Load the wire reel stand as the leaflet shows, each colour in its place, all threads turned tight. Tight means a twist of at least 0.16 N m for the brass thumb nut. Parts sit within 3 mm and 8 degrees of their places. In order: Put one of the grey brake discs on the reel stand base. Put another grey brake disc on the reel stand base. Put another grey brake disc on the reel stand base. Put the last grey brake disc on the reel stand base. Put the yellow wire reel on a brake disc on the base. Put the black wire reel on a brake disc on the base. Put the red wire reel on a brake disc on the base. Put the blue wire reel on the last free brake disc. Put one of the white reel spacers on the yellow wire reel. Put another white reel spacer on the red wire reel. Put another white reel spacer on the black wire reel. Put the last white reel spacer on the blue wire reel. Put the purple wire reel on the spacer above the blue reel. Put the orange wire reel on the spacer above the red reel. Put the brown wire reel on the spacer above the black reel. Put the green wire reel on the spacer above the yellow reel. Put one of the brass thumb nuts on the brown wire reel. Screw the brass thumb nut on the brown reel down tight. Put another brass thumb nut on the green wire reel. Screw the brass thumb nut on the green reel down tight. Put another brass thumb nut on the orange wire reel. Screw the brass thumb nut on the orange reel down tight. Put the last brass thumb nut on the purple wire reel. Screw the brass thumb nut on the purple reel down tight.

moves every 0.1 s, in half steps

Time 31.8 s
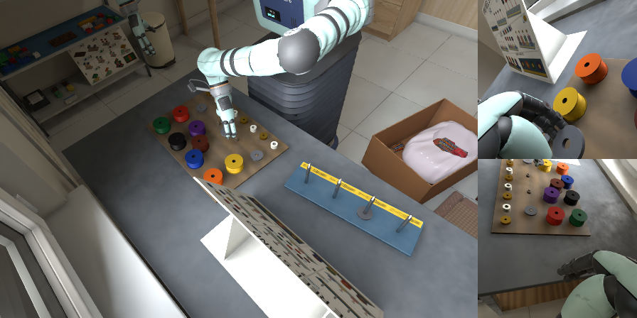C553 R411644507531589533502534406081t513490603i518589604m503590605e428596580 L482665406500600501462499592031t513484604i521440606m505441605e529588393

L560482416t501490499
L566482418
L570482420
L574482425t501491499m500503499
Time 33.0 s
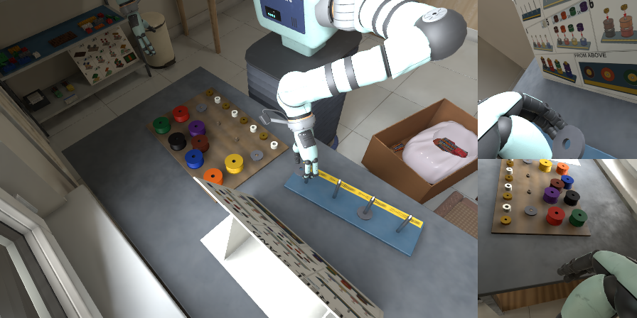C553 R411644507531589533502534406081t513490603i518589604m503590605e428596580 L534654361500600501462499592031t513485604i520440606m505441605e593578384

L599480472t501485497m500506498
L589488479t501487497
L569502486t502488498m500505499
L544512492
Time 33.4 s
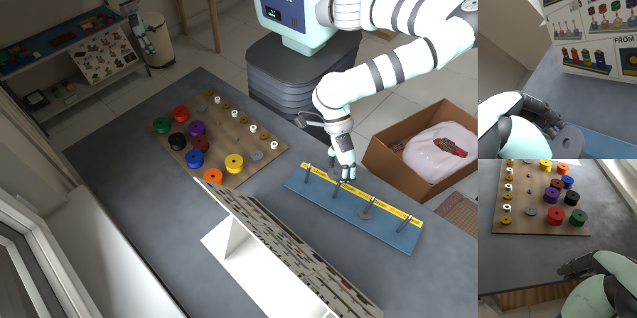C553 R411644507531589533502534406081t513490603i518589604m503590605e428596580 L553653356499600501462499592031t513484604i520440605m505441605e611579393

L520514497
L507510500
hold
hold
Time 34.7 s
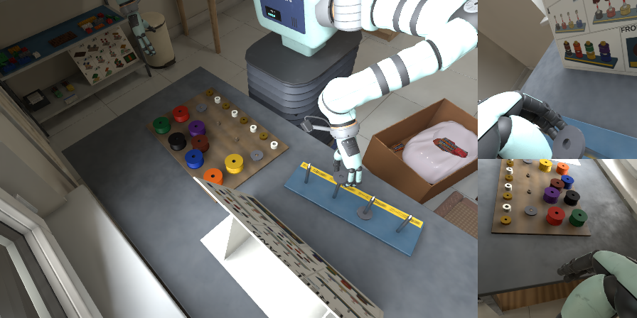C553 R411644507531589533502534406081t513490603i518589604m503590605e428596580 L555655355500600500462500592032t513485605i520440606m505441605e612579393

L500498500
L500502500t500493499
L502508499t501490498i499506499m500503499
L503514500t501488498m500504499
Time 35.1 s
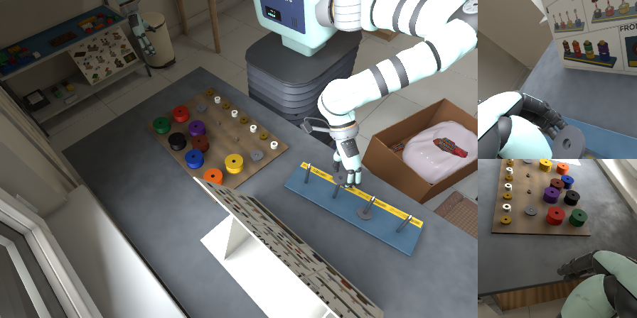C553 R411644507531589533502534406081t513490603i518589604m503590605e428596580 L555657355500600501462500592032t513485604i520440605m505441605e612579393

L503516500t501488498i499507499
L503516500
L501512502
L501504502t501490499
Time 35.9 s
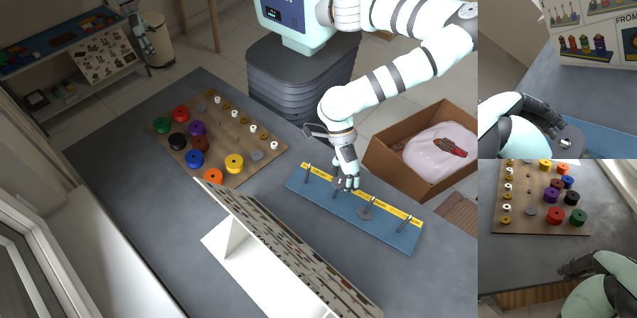C553 R411644507531589533502534406081t513490603i518589604m503590605e428596580 L555661355500600500462500592032t513485605i520440606m505441605e610580391

L501508502t501494499
L501522502
L503536500t501492499i500505499
L501546502t501489498i500506499m500504499
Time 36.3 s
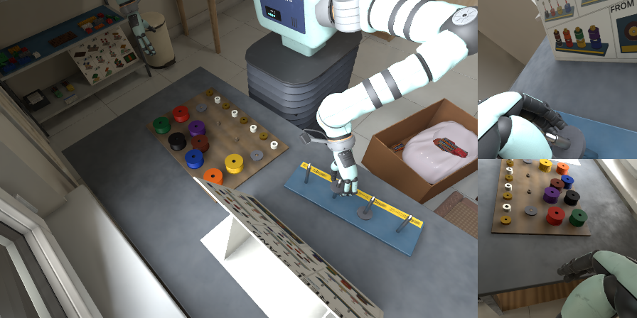C553 R411644507531589533502534406081t513490603i518589604m503590605e428597580 L555668355500600501462500592032t513485605i520440606m505441605e608581390

L501544502t501487498i499507499
L501534502t501488498
L501522502t501489498
L503510500t501492499i499505499m500503499
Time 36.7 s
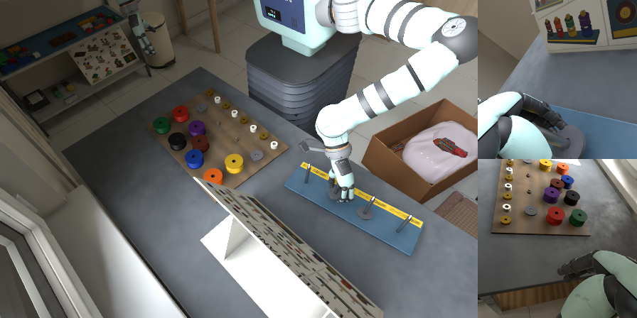C553 R411644507531589533502534406081t513490603i518589604m503590605e428596580 L555675355500600501461500592031t513484604i520440606m505441605e604584387

L500502500t500497500i500502500m500501500
L501500502t500501500i500499500m500499500
Lt500501500
Lt500502500i500498500m500498500
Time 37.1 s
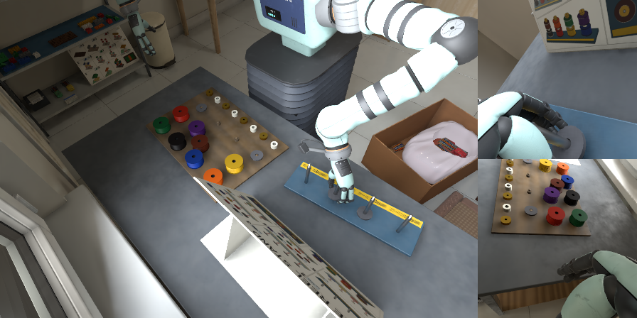C553 R411644507531589533502534406081t513490603i518589604m503590605e428596580 L555675355500600500462500592035t512486605i520439606m505440605e604585387

Lt500502500i500497500m500497500
Lt500505500i500493500m500493500
Lt500506500i500491499m500491500
Lt500504500
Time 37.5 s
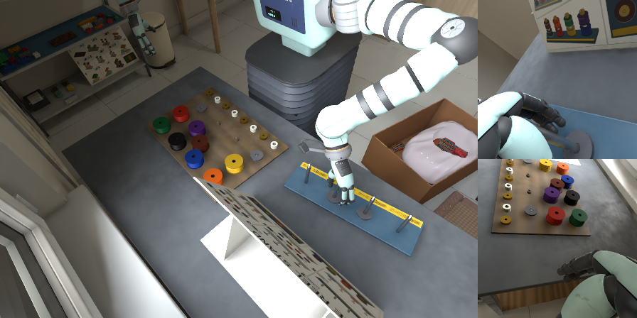C553 R411644507531589533502534406081t513490603i518589604m503590605e428596580 L555675355500600500462500592047t512491605i520431606m505432605e604585387

hold
Li500499500
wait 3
L497476500
L488456497
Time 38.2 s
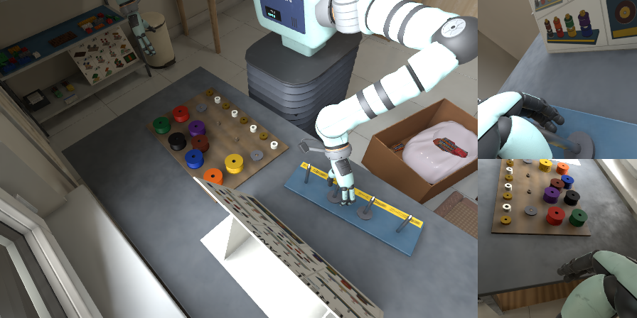C553 R411644507531589533502534406081t513490603i518589604m503590605e428596580 L555674355500600500462500592050t512492605i520429605m505430605e605584387

L457460489e470484490
L427474479
L408486476
L404494482
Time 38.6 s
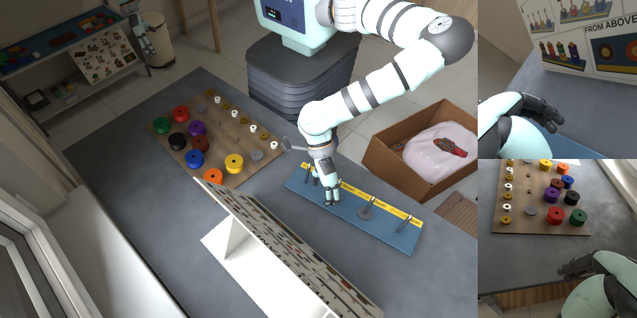C553 R411644507531589533502534406081t513490603i518589604m503590605e428597580 L540668351500600501461499592050t512492605i520429605m505430605e593582383

L405496493
L405496506
L409496522
L415496540
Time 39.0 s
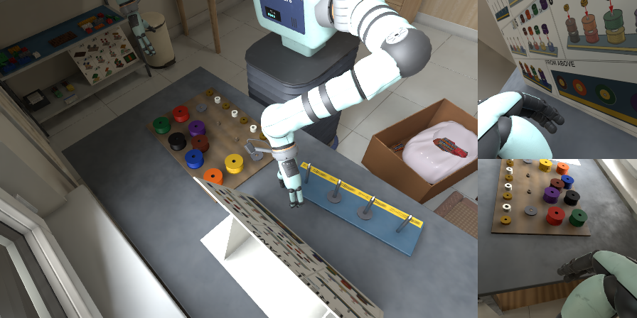C553 R411644507531589533502534406081t513490603i518589604m503590605e428596580 L519668352500600501461499592050t512492605i520429605m505430605e574585380

L427496559498500501500
L442496576
L460496587
L472496593
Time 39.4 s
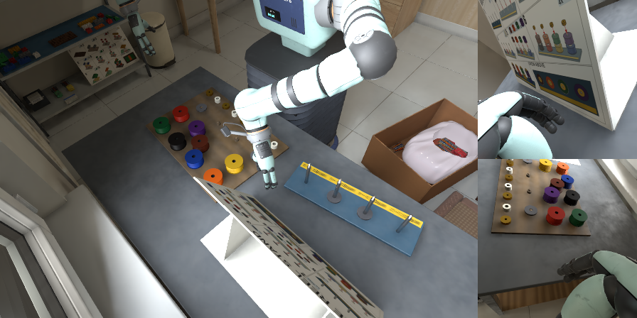C553 R411644507531589533502534406081t513490603i518589604m503590605e428596580 L505668368500600500461500592050t512492605i520429605m505430605e560585381

L482498596
L490500594
L496504582
L500508564
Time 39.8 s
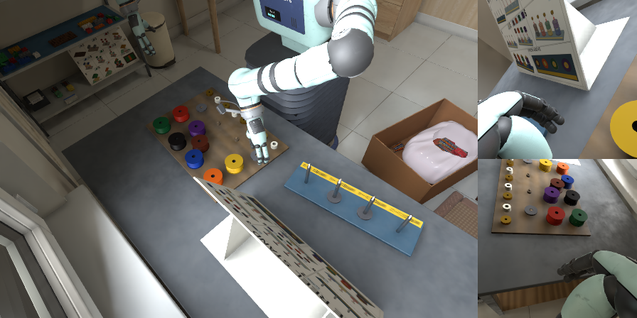C553 R411644507531589533502534406081t513490603i518589604m503590605e428596580 L502668389500600499461500592050t512492605i520429605m505430605e550585383

L503514540
L503516520
hold
L503500500
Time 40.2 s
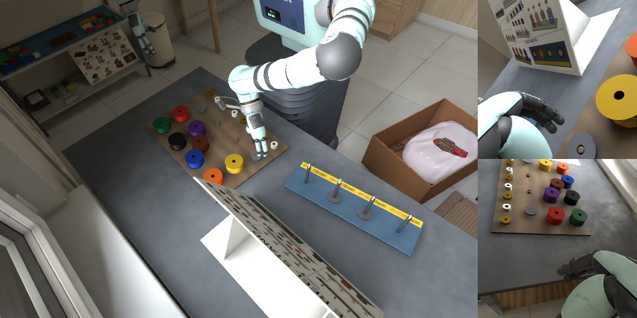C553 R411644507531589533502534406081t513490603i518589604m503590605e428596580 L502671395500600500461500592050t512492605i520429605m505430605e546587384

hold
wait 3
L504498499
hold
hold
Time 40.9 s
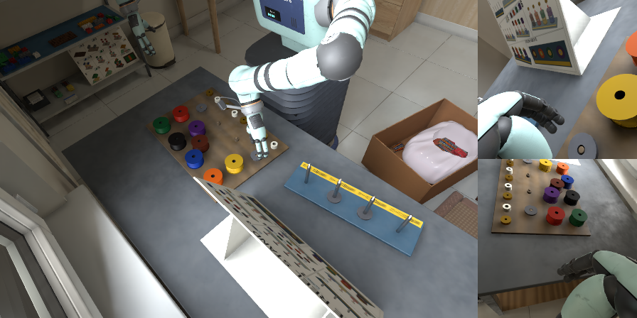C553 R411644507531589533502534406081t513490603i518589604m503590605e428596580 L503671394500600500461500592050t512492605i520429605m505430605e546587384

L502498499
hold
L503500500
L503514500
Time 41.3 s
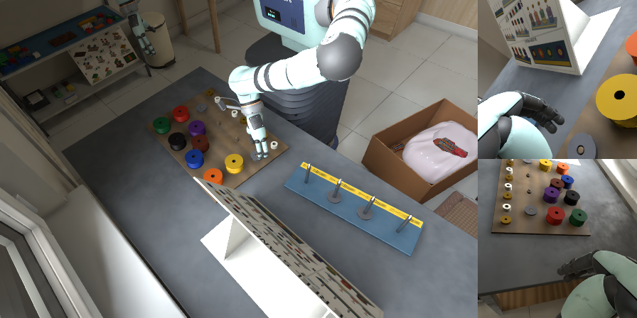C553 R411644507531589533502534406081t513490603i518589604m503590605e428596580 L503672394500600500461500592050t512492605i520429605m505430605e546587384

L503528500
L501526502
L503520500
L503514500
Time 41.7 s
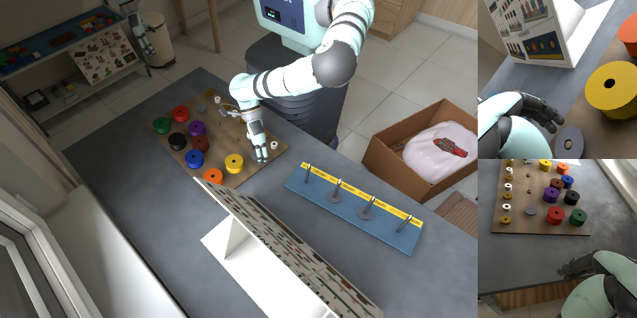C553 R411644507531589533502534406081t513490603i518589604m503590605e428596580 L503678394500600500461500592050t512492605i520429605m505430605e544591384

L503508500
hold
hold
Lt500497500i500503500m500503500
Lt500492500i500508500m500508500
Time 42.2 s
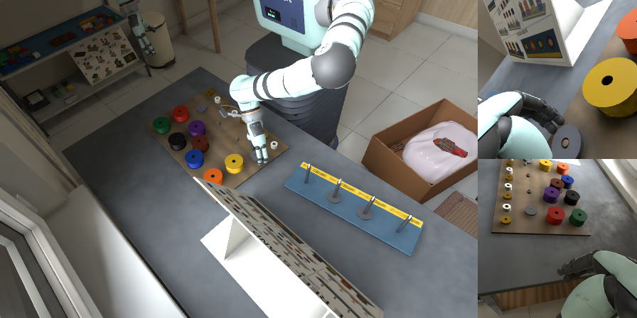C553 R411644507531589533502534406081t513490603i518589604m503590605e428596580 L503679394500600500461500592048t512491605i520431605m505431605e544592384

Lt500499500i500502500m500502500
Lt501494500i500502500m500502500
Lt500499500i500502500m500502500
Lt500496500i500505500m500505500
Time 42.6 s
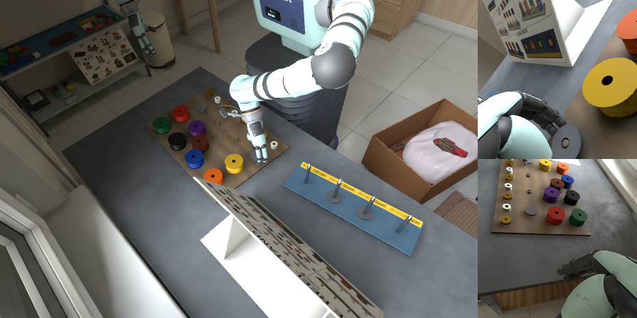C553 R411644507531589533502534406081t513490603i518589604m503590605e428596580 L503679394500600500461500592039t513486605i520435605m505436605e544592384

Lt500496500i500505500m500505500
Lt500495500i500505500m500504500
Li500502500m500501500
Lt501492498i499504499m500503499
Lt501487497i499506498m500505498
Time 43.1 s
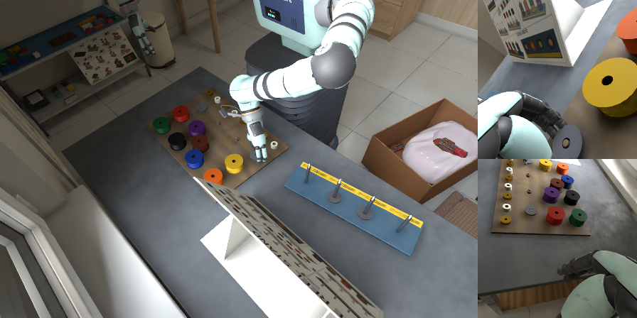C553 R411644507531589533502534406081t513490603i518589604m503590605e428596580 L503679394500600500461500592033t513484605i520438606m505439605e544592384

Lt501487497m500506498
Lt501487497i499508498m500507498
hold
Li499508499
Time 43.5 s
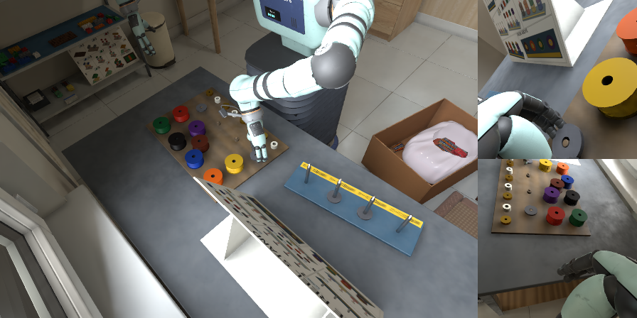C553 R411644507531589533502534406081t513490603i518589604m503590605e428596580 L503679394500600500461500592031t513483604i520438605m505440605e544592384

hold
hold
L503476498
L504454489
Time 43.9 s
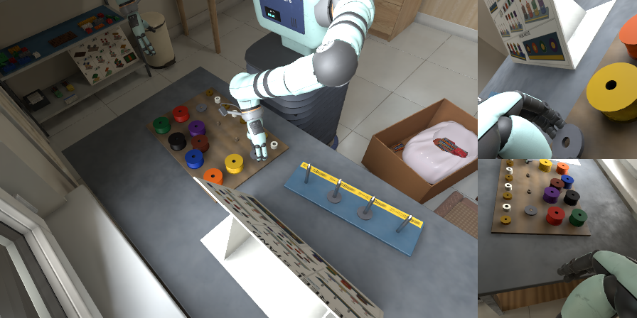C553 R411644507531589533502534406081t513490603i518589604m503590605e428596580 L503675394500600500461500592031t513483604i520439605m505440605e545591384

L513450460
L524456428
L534468408
L540478403
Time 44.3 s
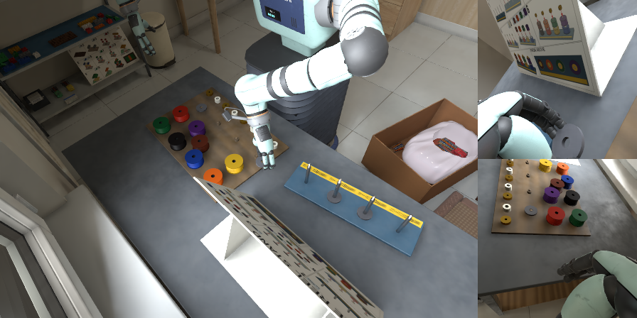C553 R411644507531589533502534406081t513490603i518589604m503590605e428596580 L508668377500600501461499592031t513483604i520439605m505440605e557584382

L545482407
L550482410
L558480414
L565482420
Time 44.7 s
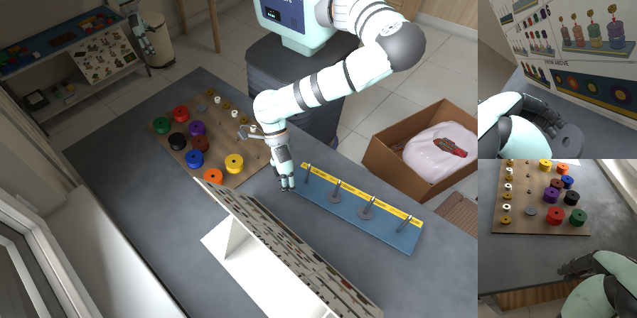C553 R411644507531589533502534406081t513490603i518589604m503590605e428596580 L519664357500600501461499592031t513483604i520439605m505440605e572581381

L571482425
L578480430
L582480436
L587480443
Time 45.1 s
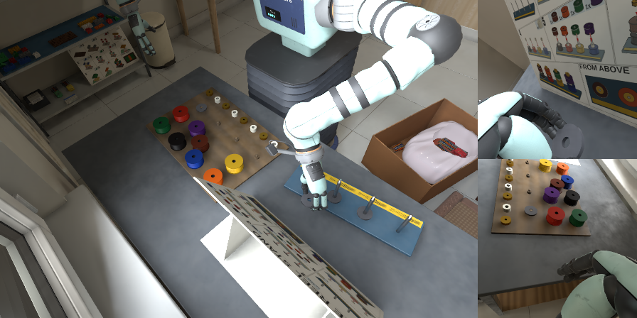C553 R411644507531589533502534406081t513490603i518589604m503590605e428596580 L536660342500600501461499592031t513483604i520439605m505440605e589580383

L590480450
L595480460
L599480469
L601480478
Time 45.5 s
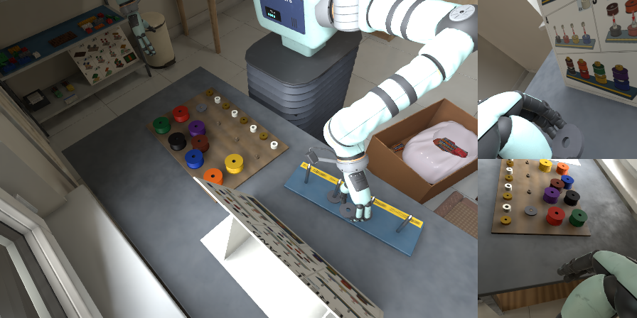C553 R411644507531589533502534406081t513490603i518589604m503590605e428596580 L558656333500600500462500592031t513483604i520439605m505440605e605580389

L601480492
L602478504
L601478502
L598482494
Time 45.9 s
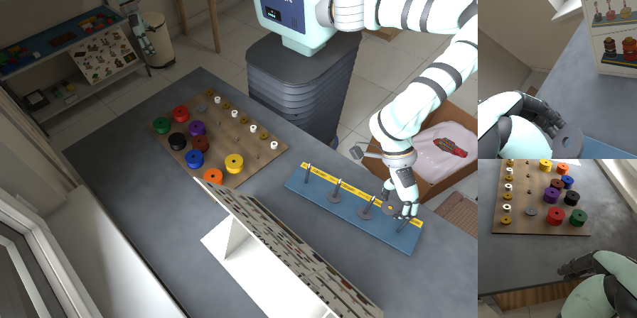C553 R411644507531589533502534406081t513490603i518589604m503590605e428596580 L580652332499600500462500592031t513483604i520439605m505440605e621580400

L578496487
L555508487
L530514490
L512512496
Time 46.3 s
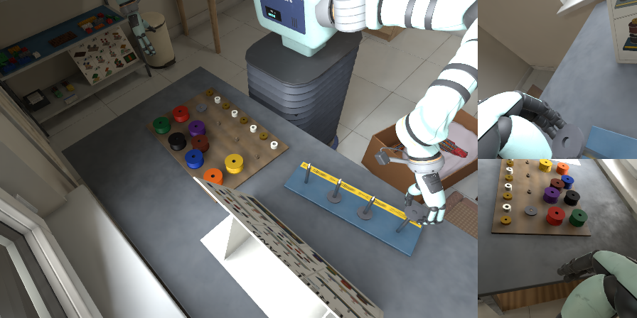C553 R411644507531589533502534406081t513490603i518589604m503590605e428597579 L590655329500600500461500592031t513483604i520439605m505440605e626580404

L503506500
hold
hold
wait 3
L500496503
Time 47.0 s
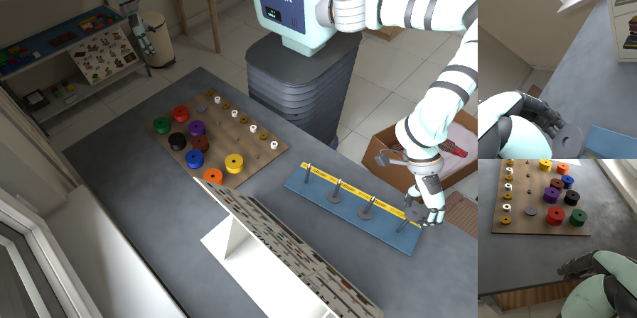C553 R411644507531589533502534406081t513490603i518589604m503590605e428597580 L590655329500600500461500592031t513483604i520439605m505440605e625580403

L498496504
hold
hold
hold
L504502502
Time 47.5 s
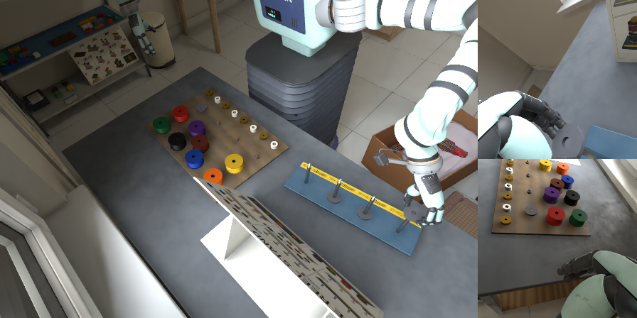C553 R411644507531589533502534406081t513490603i518589604m503590605e428597580 L590655329500600500461500592031t513483604i520439605m505440605e625580403

L504508502
L501514502
L501516502
L501514502
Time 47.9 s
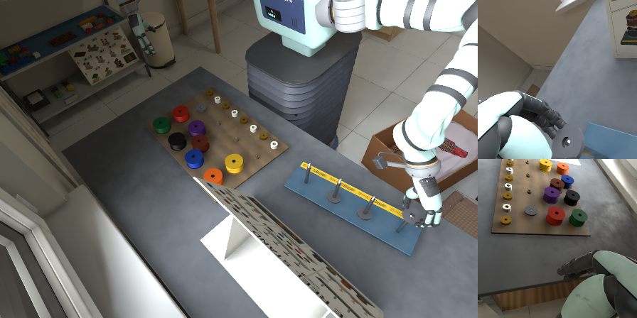C553 R411644507531589533502534406081t513490603i518589604m503590605e428597580 L590659329500600500461500592031t513483604i520439605m505440605e624580402

L501512502t500487498
L501506502
hold
hold
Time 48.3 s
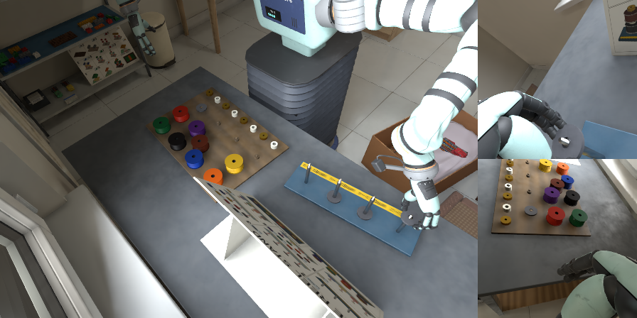C553 R411644507531589533502534406081t513490603i518589604m503590605e428597580 L590661329500600500461500592031t512483604i520439605m505440605e623580402

L501508502
L501520502t501488498i500507499m500505499
L501536502
L501546502m500504499
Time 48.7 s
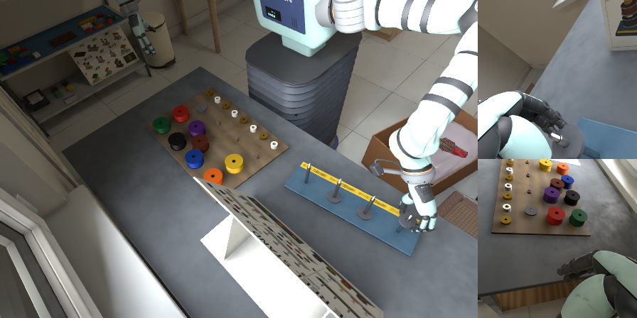C553 R411644507531589533502534406081t513490603i518589604m503590605e428597580 L590666329500600500461500592031t512483605i521439605m505440605e621581399

L501544502t501489498i499506499
L501534502t501491498
L501520502i499505499m500503499
L500510503t501494499i499504499m500502499
